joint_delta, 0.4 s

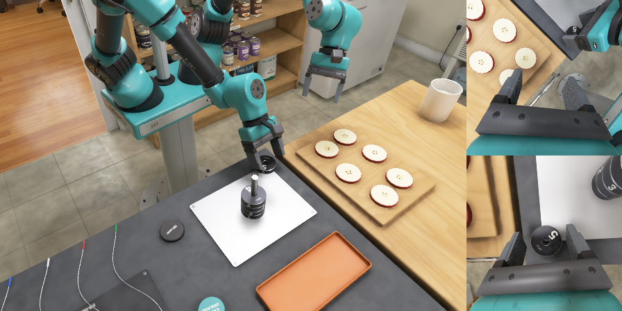R joints -15 37 120 -99 25 -76, 654 -76 39, 51 0 -86, 0 -100 0, 72. L joints -15 30 95 9 39 124, 658 106 161, 25 -49 -84, -88 -47 0, 72. Camera 1078 -550 676, -54 45 -71, 64 77 0

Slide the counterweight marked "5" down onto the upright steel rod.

R512514503448499544500
